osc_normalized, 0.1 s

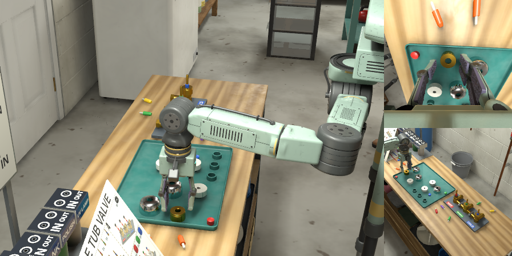R 591 377 56, 0 0 -100, 98 21 0, 52. Camera 205 1430 869, 28 -84 -47, -95 -32 1

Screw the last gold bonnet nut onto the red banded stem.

[0.001, 0.000, -0.039, 0.000, 0.000, 0.000, 0.14]
